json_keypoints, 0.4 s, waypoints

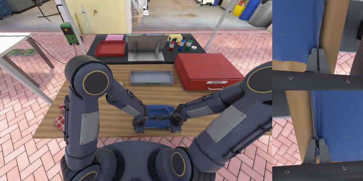R 268 -227 15, 0 0 -100, 100 0 0, 6. L 267 -25 16, 0 0 -100, -100 0 0, 2. Base. Head 0 52. Camera 47 -1 693, 62 0 -78, 0 -100 0
{"right": {"points": [267.9, -227.1, 134.6, 254.5, -226.8, 14.6, 280.7, -226.8, 14.5]}, "left": {"points": [266.8, -24.8, 136.2, 255.9, -24.9, 16.2, 277.9, -24.9, 16.2]}, "base": [0.0, 0.0, 0.000], "head": [-0.001, 0.900]}

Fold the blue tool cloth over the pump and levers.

{"right": {"points": [271.8, -227.7, 144.8, 258.1, -227.5, 24.8, 285.0, -227.5, 24.8]}, "left": {"points": [271.0, -23.6, 144.6, 260.8, -23.6, 24.6, 280.8, -23.5, 24.6]}, "base": [0.0, 0.2, 0.000]}
